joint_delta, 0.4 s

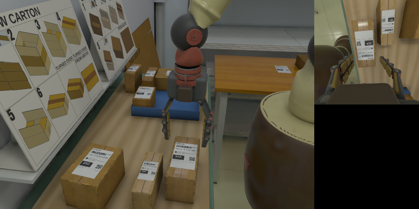R joints -15 -14 50 109 -1 36 -66, 398 98 125, -2 -2 -100, 99 -14 -1, 88. Torso joints 255. Camera 409 708 542, 10 -88 -47, -99 -10 -1

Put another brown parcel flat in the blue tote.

R478503504499512485486500
